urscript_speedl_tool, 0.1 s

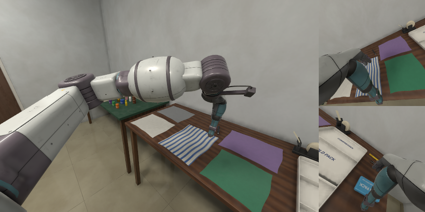R 897 421 -2, -1 100 0, 69 1 73, 119, tips 21 -14 152, 30 130 154, 6 130 155. L 234 276 450, 0 100 0, -52 0 -85, 119, tips 21 14 152, 30 -130 154, 6 -130 154. Base. Head 32 23. Camera 1360, 0 39 92, 100 0 0

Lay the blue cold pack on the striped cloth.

speedl(in_tool([-0.062, 0.053, 0.113, -0.08, 0.03, 0.05]), a=5) # right
rq_move(0) # right
set_thumb([0.000, 0.000, 0.000]) # right
set_index([0.000, 0.000, 0.000]) # right
set_middle([0.000, 0.000, 0.000]) # right
speedl(in_tool([0.000, 0.000, 0.000, 0.00, 0.00, 0.00]), a=5) # left
rq_move(0) # left
set_thumb([0.000, 0.000, 0.000]) # left
set_index([0.000, 0.000, 0.000]) # left
set_middle([0.000, 0.000, 0.000]) # left
set_base([0.000, 0.000, 0.00])
set_head([0.00, 0.00])
